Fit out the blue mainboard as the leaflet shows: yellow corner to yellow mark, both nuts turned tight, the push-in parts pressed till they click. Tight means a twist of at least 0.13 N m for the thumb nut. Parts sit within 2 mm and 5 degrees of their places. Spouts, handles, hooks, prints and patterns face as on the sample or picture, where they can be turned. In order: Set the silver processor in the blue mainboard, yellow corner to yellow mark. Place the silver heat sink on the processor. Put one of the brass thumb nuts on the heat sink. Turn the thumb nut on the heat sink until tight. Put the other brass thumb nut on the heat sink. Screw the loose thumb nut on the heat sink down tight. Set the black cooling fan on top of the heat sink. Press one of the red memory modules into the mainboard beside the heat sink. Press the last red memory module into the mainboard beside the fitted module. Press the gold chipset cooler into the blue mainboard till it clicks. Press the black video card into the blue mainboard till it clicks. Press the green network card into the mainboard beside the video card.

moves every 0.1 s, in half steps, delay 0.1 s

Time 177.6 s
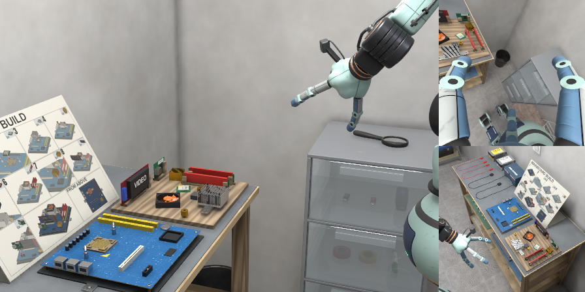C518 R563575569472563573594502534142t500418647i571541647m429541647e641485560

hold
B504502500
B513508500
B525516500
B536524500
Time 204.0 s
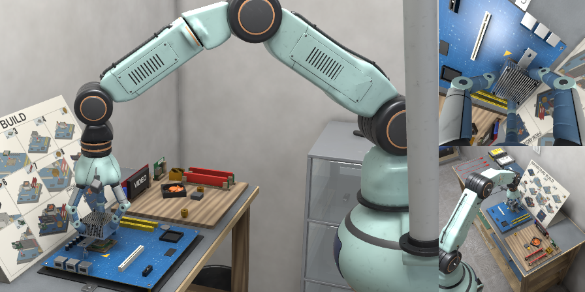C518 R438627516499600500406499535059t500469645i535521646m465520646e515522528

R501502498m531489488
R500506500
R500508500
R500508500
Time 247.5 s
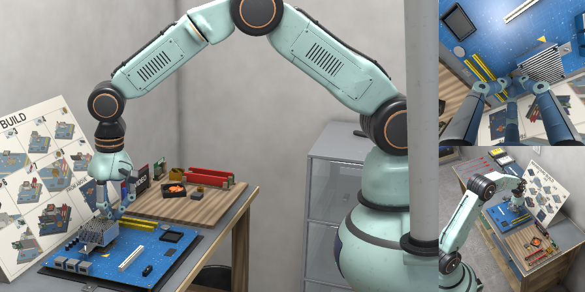C518 R442629529499600500400499494002t500491647i509504647m493505646e516520534

R500516500498612499500i496502498m493503504
R503516500498612499500
R501516498498614499500i499500499
R501516498498614499500i500499500m492504505
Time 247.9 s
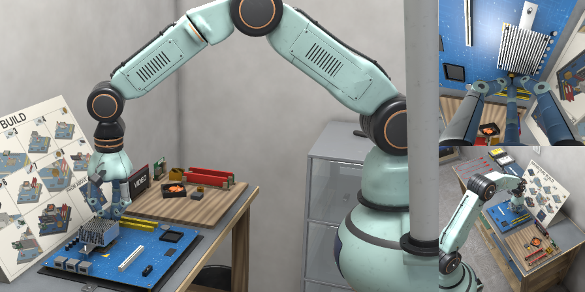C518 R442629529500600500427500568002t500490647i508506647m493504646e516520534

R501516498498612499500
R501516498497612500500m491504505
R500516497497612500500i500499500
R500516497498612499500m490504505
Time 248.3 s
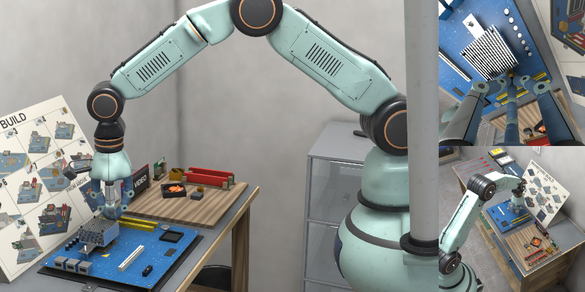C518 R443629529500600500501500600003t500490647i508506647m494505646e516520534

R500516497498612499500
R500516497500612500500
R500516497500612500500m488501506
R500514497499604502500
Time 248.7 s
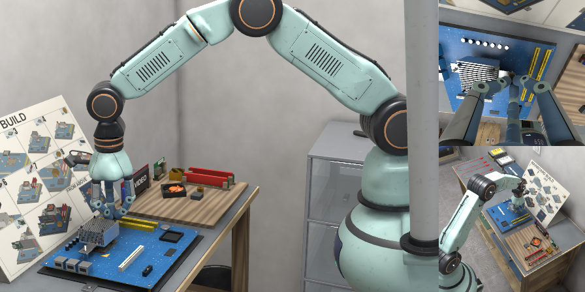C518 R443629529500600500566500575004t500490647i509505647m495508646e516521534

R498506496499568502500m487500506
R498496496m485500506
R498490496m485500505
R500488497m487498503
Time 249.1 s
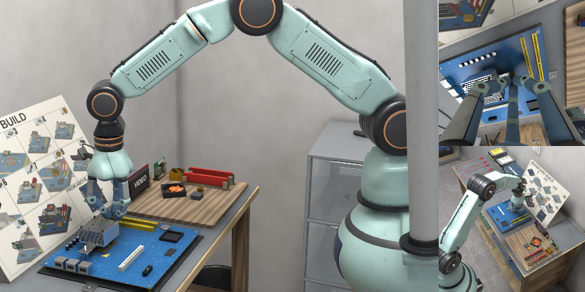C518 R442628529500600500594500535007t500490647i509505647m488508650e516520534

Rm504497498
Rm509497496
R500500500
hold
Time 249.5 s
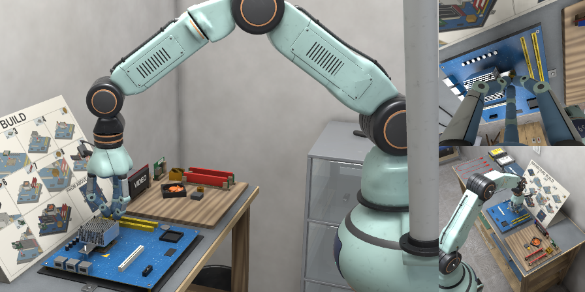C518 R442627529500600500594500535006t500490647i509505647m488505648e517519534

Rm502500499
R502502501
R502502501498494499500
R500502500498456499500
R500502500501416498500
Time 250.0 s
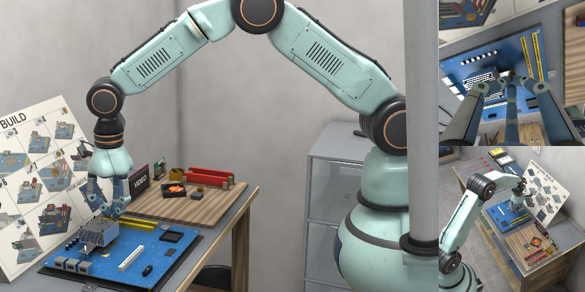C518 R443627529500600499592500540004t500490647i509505647m491505647e517519534

R500502500503396500500
R500500500500390500500
R500500500500390500500
R500500500500392500500
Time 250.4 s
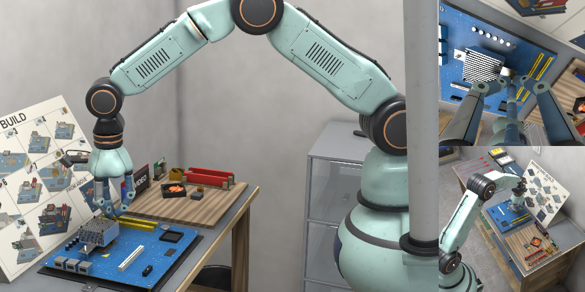C518 R443627529501600500538500592004t500490647i509505647m491505647e517520534

R501500498500392500500
R500502500500398500500
R500510500500436500500
R500520500
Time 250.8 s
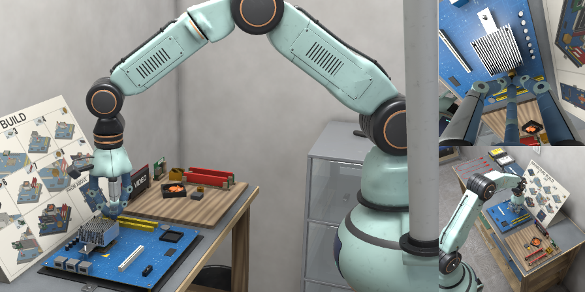C518 R443627529500600500471500596004t500490647i509505647m491505647e517519534

R500522500
R500520500500508500500m501500500
R501522498500544500500
R501522498498586499500
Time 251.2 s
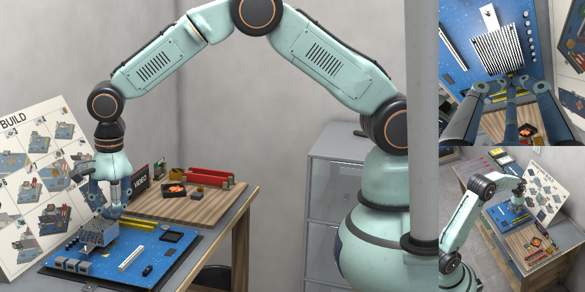C518 R442629529499600500467500594003t500490647i509503646m491504646e516520534

R501520498498606499500i499503501m501501501
R501520498498610499500
R501520498497612497500i499505501
R501520498497612497500t500501500m498499502
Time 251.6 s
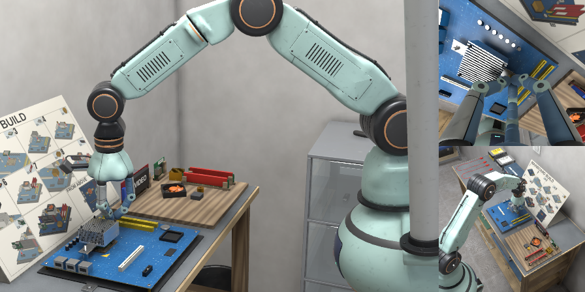C518 R442629529499600500531500595003t500490647i510501646m493506646e516520534

R501520498498610499500i498506502
R501518498498602499500i499507502
R501506498500566497500i499508503m495497503
R501496498500528497500t500501499m494497503
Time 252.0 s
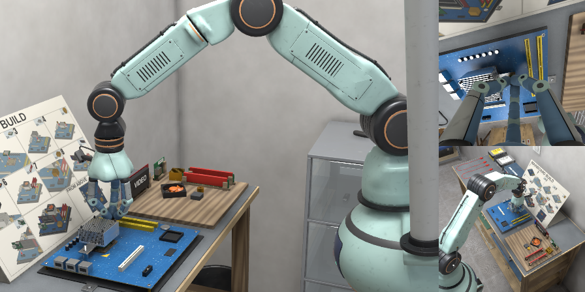C518 R443629529500600499592500539002t500490647i509500645m497508645e516520534

R501488498t500501499i499510502m493497502
R501486498i499506501m496498501
R500488500i500499499m500499499
Ri501496499
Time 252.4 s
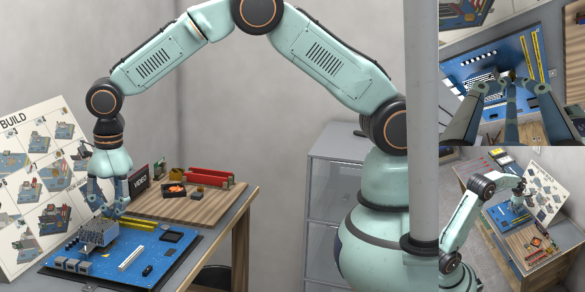C518 R443627529501600500594500534005t500491646i507510648m490504648e517520534

hold
hold
R500504500502500501500t500498501i501500500m499501500
R499506502502492501500i501500500
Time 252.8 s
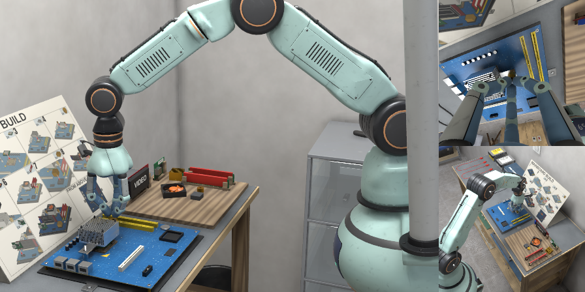C518 R443627529501600500594500534003t500491646i508506647m491504647e517519534

R500504500502458501500t500498500
R500502500502420501500
R500500500500402500500
R500500500501398498500
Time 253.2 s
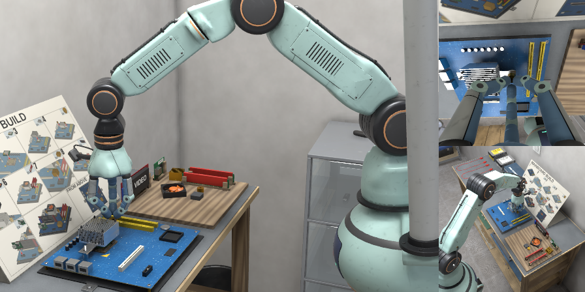C518 R442627529500600500573500568006t500489646i509506647m490505647e517519534

R500500500501398498500
R500500500500396500500
R500500500500398500500
R500500500503398500500
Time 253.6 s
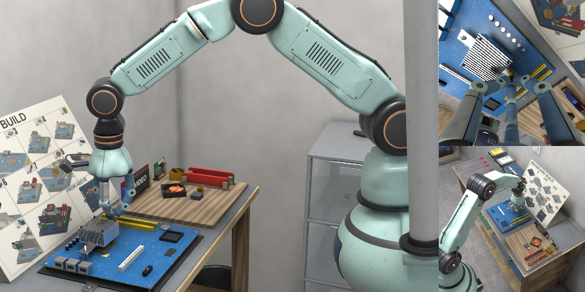C518 R442627529500600500506500600006t500489646i509506647m490505647e517519534

R500502500503398500500
R500502500501398498500
R500500500501398498500
R500500500500398500500
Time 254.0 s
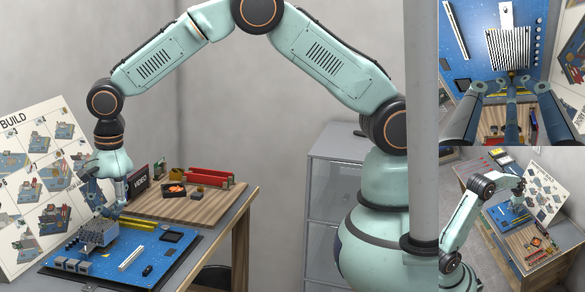C518 R442627529500600501443499582006t500489646i509506647m490505647e517519534

R500500500500398500500
R500502500501404498500
R500516500501440498500
R500532500500478500500
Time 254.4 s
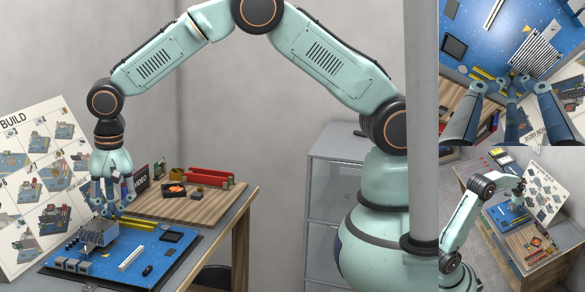C518 R442628529500600500401500516006t500489646i509506647m490505647e517519534

R500536500
R502544501501504498500
R502544501503526497500i502501501m500501500
R500544500501546496500t500500501i503501501
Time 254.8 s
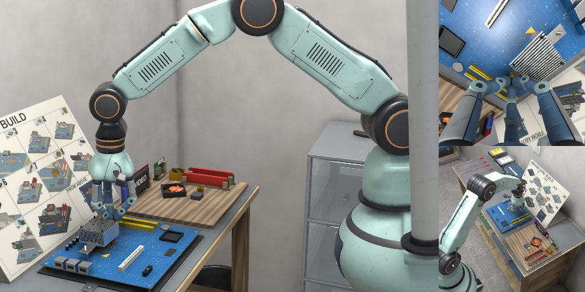C518 R442630529497600499401498515005t500489646i508505646m490505646e516520534

R500544500502556494500i501500500m501499499
R500544500502560494500t500503498i494497497m507495496
R498544499501560496500t500508496i486494493m512491492
R498542499501560496500t500513493i479490487m519486487
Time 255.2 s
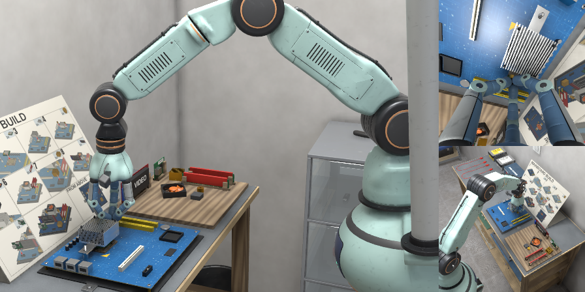C518 R442630529498600499415499552004t500491644i511503645m492507645e516520534

R500542500501560496500t500520488i470486479m527482478
R498542499501560496500t500524485i466484473m531479472
R498542499500560497500t500524484i466484472m531479471
R500542497500562497500
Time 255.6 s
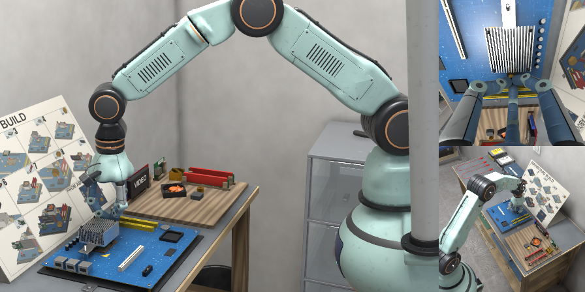C518 R442630529498600500444499583004t500491644i511503645m493507645e516521534

R498542499500560497500
R498542499500560497500
R498542499500562497500
R497538497500558497500
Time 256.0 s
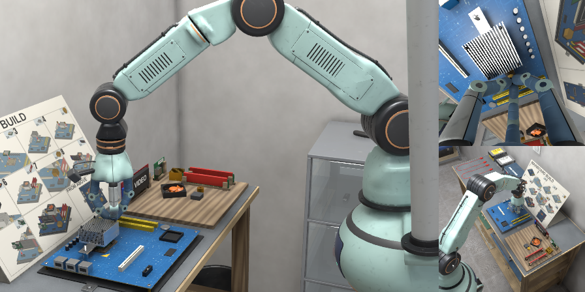C518 R443630529498600500483500599005t500491644i512502645m494508645e516521534

R497520497500538497500
R496502499
R496488499m527477472
R496478499t500523485i466487474m527478473
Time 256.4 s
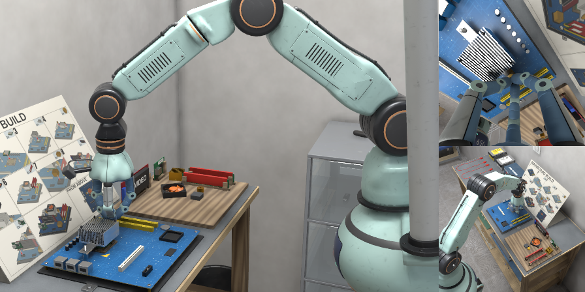C518 R443630529499600500504500600006t500491644i513500645m496509645e517520534

R497478497t500521486i468488476m525479476
Rt500519489i471490480m521480480
R503496500t500493505i501505502m491502505
hold
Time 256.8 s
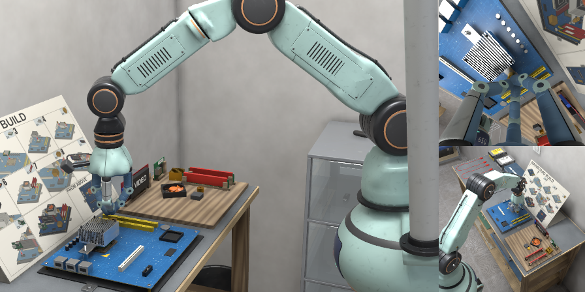C518 R442627529499600500505500600000t500496642i509499645m501507642e517519534

hold
Ri499503500m494498501
hold
R503502500
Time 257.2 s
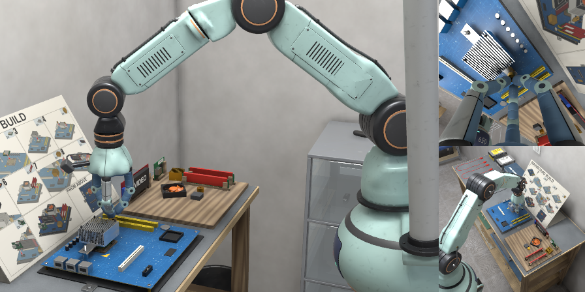C518 R442627529499600500505500600005t500490647i510504646m492507646e517519534

hold
R500502500
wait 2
R500502500
R498502499500494497500
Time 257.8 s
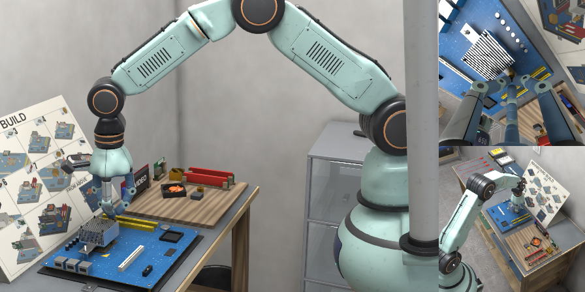C518 R443627529499600500505500600006t500489647i510505646m491506646e517519534

R498502499500460497500
R500502500501422498500
R500502500500404500500
R501502498500400500500
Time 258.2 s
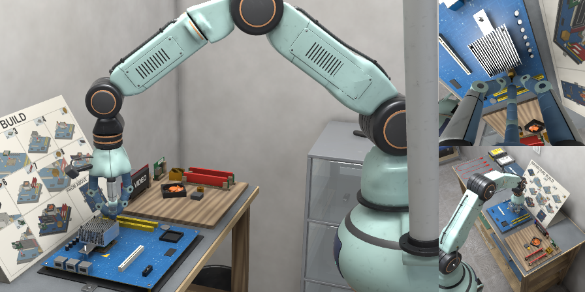C518 R442627529500600500467500594006t500489647i510505646m490506646e517520534

R500502500500400500500
R500500500500400500500
R500500500501400498500
R500504500503406500500
